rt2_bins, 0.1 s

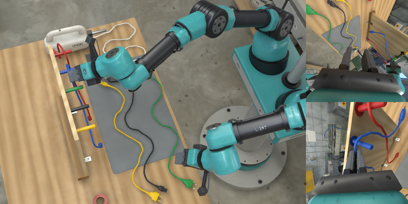R 916 -73 405, 77 -30 -57, -64 -37 -67, 5. L 640 291 306, 47 -42 -77, 76 -25 60, 30. Camera 957 691 1676, -19 -41 -89, -95 31 5

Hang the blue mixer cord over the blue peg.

0 129 129 126 132 128 128 254 128 128 128 128 128 128 174
